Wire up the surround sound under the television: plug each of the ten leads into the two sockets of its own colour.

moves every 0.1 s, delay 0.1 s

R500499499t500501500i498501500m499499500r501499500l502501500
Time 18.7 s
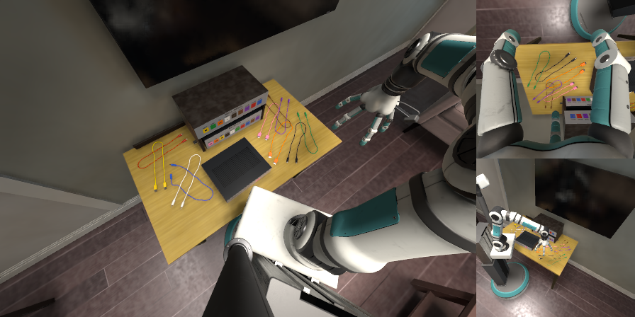C565 R611620345500600500407500537158t500410647i585472647m553573647r447573647l415472647e562526261

Rt500504500i494502501m496495501r504495501l506502501
Rt500527507i481506505m489484505r511484505l519506505
Rt500531507i481506505m489484505r511484505l519506505
Rt500531505i481506504m489484504r511484504l519506504
Rt500531501i481506502m488484502r512484502l519506502
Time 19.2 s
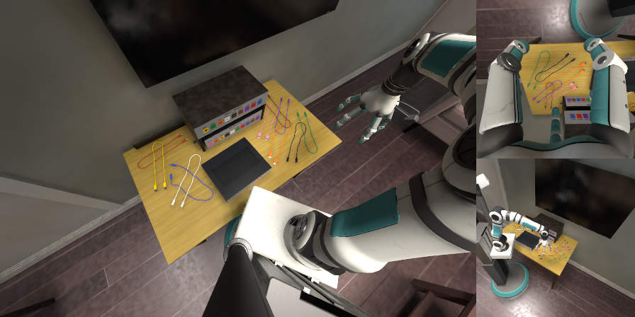C565 R611620345500600500407500537124t500436653i569478651m543559651r457559651l431478651e562526261

Rt500530498i481506501m488484501r512484501l519506501
Rt500524496i481506500m488484500r512484500l519506500
Rt500516495i481506499m489485499r512484499l518506499
Rt500510494i482506497m490486498r511484497l517506498
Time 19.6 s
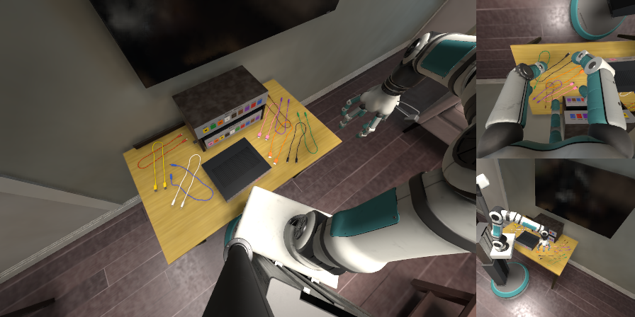C565 R611620345500600500407500537071t500470651i547485652m530541652r470541652l453485652e562526261

Rt500506496i482506496m490487498r511485496l515505498
Ri483506495m491488498r511485495l514505498
Rt500501500m492489498r511485494l513504498
Ri493502498m492489497r510486493l513504497
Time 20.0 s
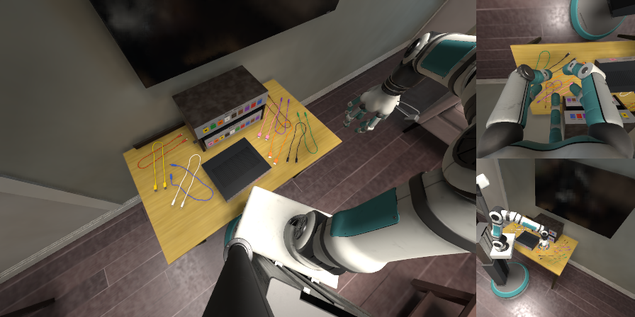C565 R611620345500600500407500537039t500477646i526492648m518525650r483523648l471491650e562526261

Rm492489497r510486492l512504497
R501499498r510487491
R501499497r509488490
Rr509488489
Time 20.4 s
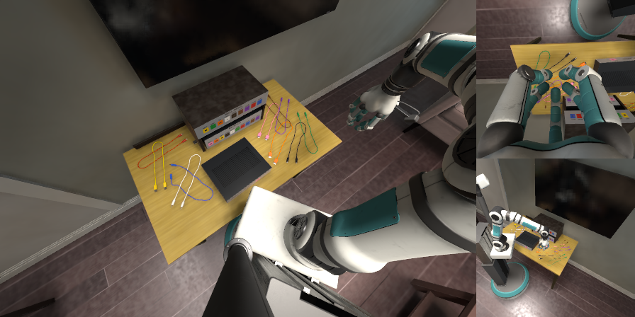C565 R611620345500600500407500537016t500477647i522493647m510514647r495506639l483495647e562526261

Rr508489488
Rr508490488
Rr507490487
Rr506491486 B500499501
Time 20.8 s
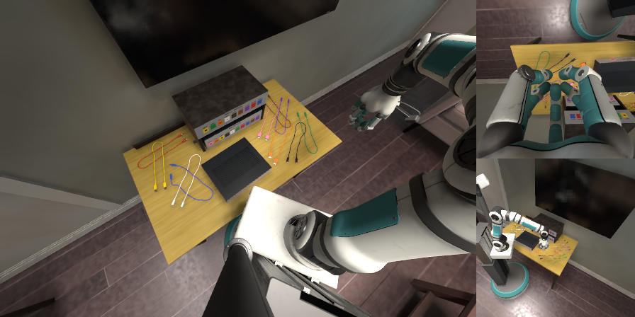C565 R611620345500600500407500537015t500478647i522493647m509513647r505494625l484495647e562526261

Rr506492486 B502495505
Rr505493486 B504488514
Rr504495488 B507480524
Rr502497490 B510472533
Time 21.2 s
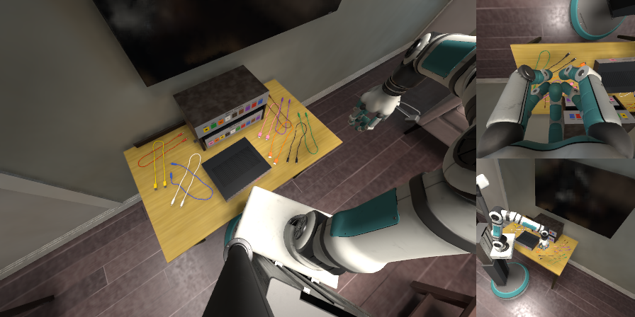C565 R611620345500600500407500537023t500478647i522493647m509513647r512484609l484495647e564526261

Rr501499492 B513464541
Rr500500494 B516458549
Rr500500494 B518453556
Rr499501494 B520448562
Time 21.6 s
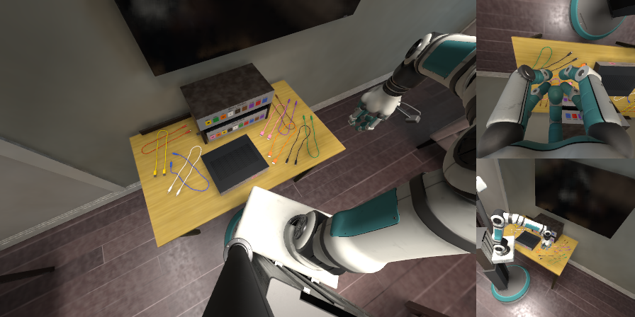C565 R611620345500600500407500537024t500478647i522493647m509513647r513482599l484495647e565526261

Rr499501495 B522443567
B524439572
B526437575
B526436577
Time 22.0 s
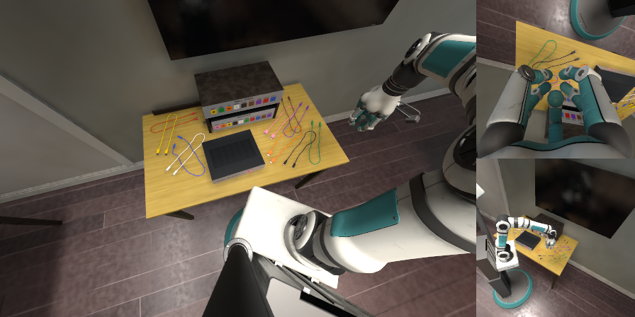C565 R611620345500600500407500537023t500478647i522493647m509513647r512483593l484495647e566526262

B526435577
B526436577
B526437575
B525439572
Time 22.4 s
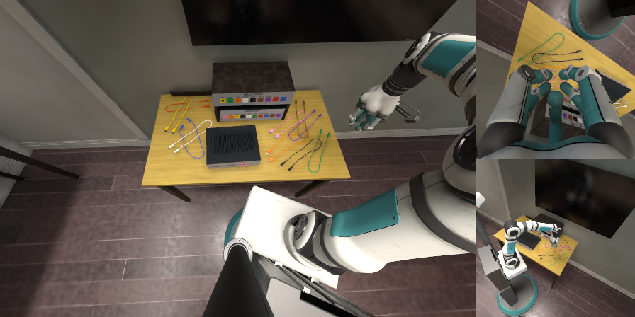C565 R611620345500600500407500537023t500478647i522493647m509513647r512483593l484495647e565526262

B523443568
B521447564
B518452558
B516458550
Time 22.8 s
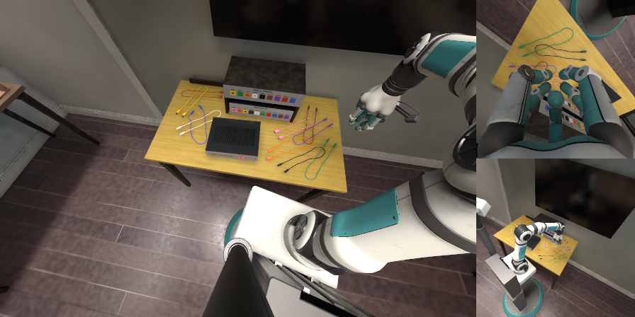C565 R611620345500600500407500537023t500478647i522493647m509513647r512483593l484495647e564526261

B513464542
B510471535
B507478526
B505486516
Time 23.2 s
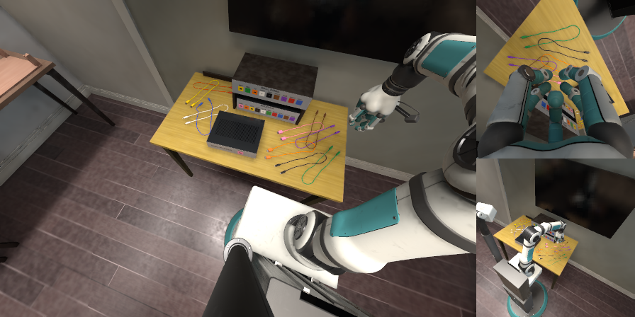C565 R610620345500600500407500537023t500478647i522493647m509513647r512483593l484495647e562526261

B502494507
hold
hold
hold
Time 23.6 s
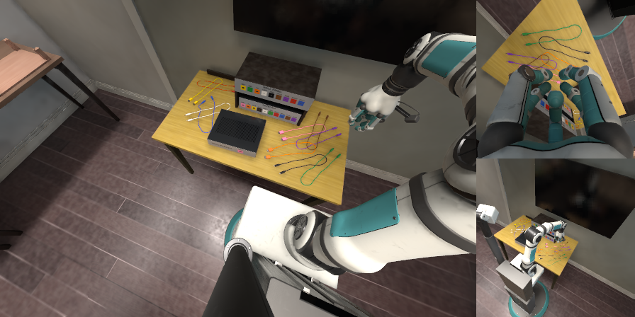C565 R611620345500600500407500537023t500478647i522493647m509513647r512483593l484495647e562526261

hold
hold
hold
hold
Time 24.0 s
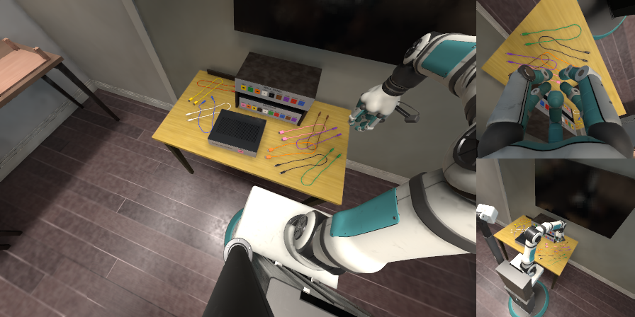C565 R611620345500600500407500537023t500478647i522493647m509513647r512483593l484495647e562526261

R487495501498493497500
R472493503496486493500
R459504504495481490500
R452518504494478489500
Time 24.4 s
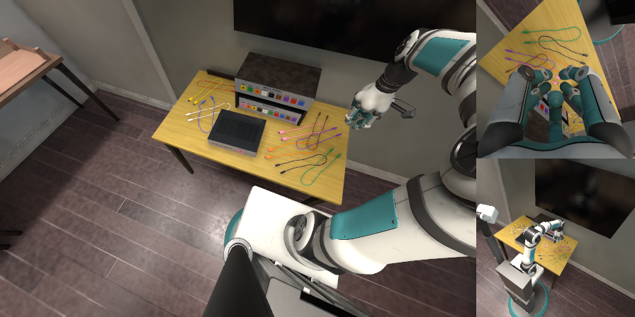C565 R603619346507600496403508524023t500478647i522493647m509513647r512483593l484495647e559526259

R450526504495477489500
R451529504497477489500
R453529503499478490500
R453529502499479491500
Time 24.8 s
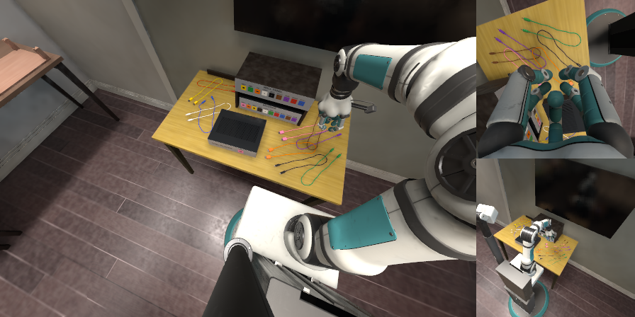C565 R582630348527596496404526489023t500478647i522493647m509513647r512483593l484495647e555526260

R453529501500480492500
R453530500501480492500
R454530499501480492500
R454530499500480493500
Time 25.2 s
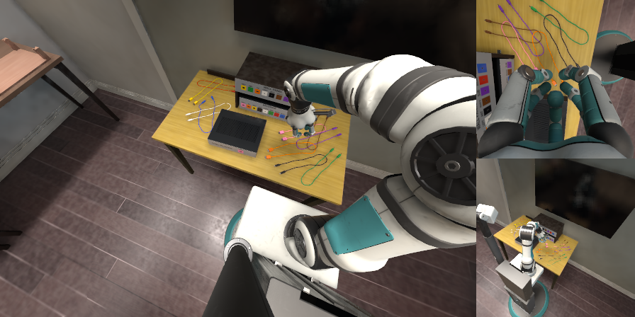C565 R561643349540592506417539460023t500478647i522493647m509513647r512483593l484495647e550527265

R454531498500479493500
R454531497501478493500
R454531497501478493500
R455531497501479493500
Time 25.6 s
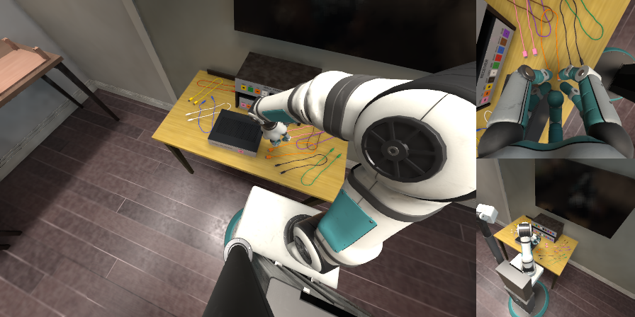C565 R541657349546586520439548437023t500478647i522493647m509513647r512483593l484495647e540530274

R455531497501479494500
R455531496501479494500
R456532496502479495500
R457533496502479495500
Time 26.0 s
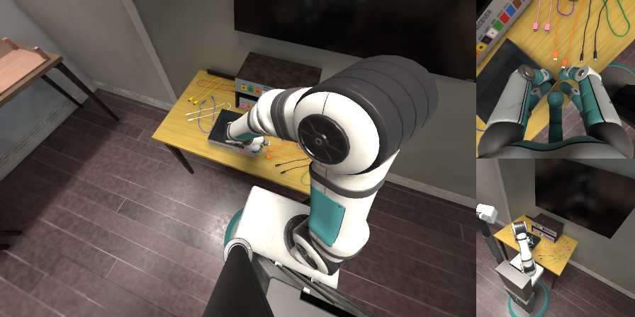C565 R521671349547581536467554422023t500478647i522493647m509513647r512483593l484495647e525537281

R457533497502478494500
R456533497502477494500
R457533496502476494500
R458533497502475494500
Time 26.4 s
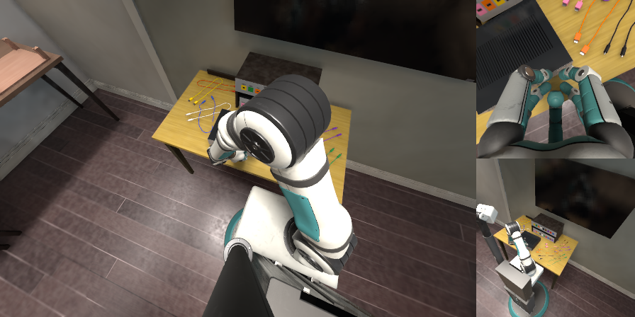C565 R501686348539575553500557418023t500478647i522493647m509513647r512483593l484495647e508548285

R461535499502475493500
R466537502503477494500
R478535506502484496500
R491529509501490498500
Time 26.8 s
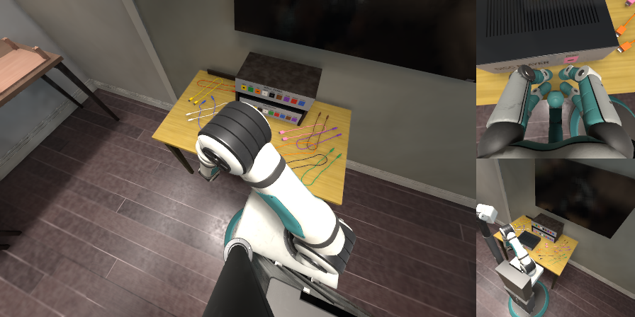C565 R485702348526570567533558426023t500478647i522493647m509513647r512483593l484495647e495563288

R499516507
hold
hold
hold
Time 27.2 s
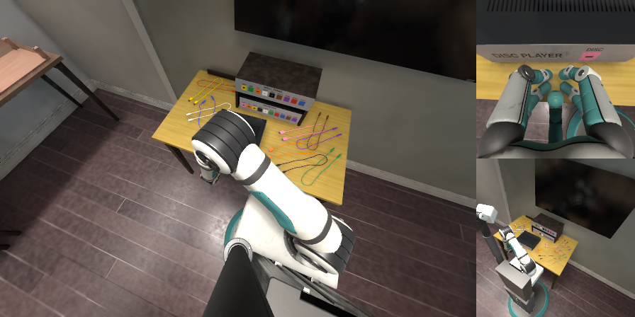C565 R483708351523569568538558428023t500478647i522493647m509513647r512483593l484495647e493567290

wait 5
R501499500
hold
hold
hold
R505506506
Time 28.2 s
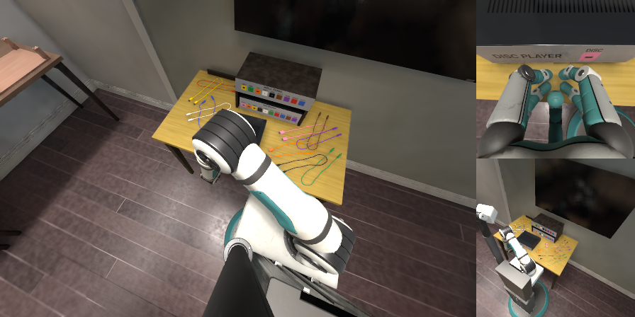C565 R484708351523569568538558428023t500478647i522493647m509513647r512483593l484495647e493567290

R508513512
R506514509
R503510503500499500500
R501506499
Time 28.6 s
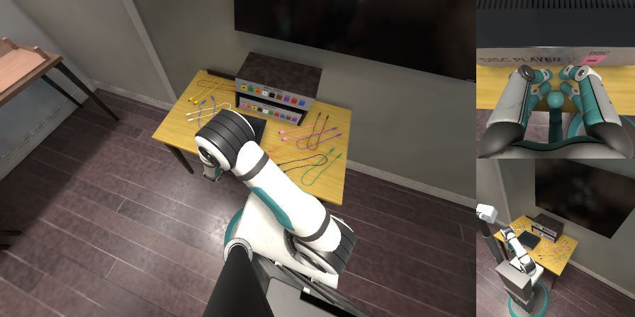C565 R486713354522569568539558428023t500478647i522493647m509513647r512483593l484495647e493571294

R501503499
hold
R501501500m500501500
Rl499501500
Rm499503500l498501500
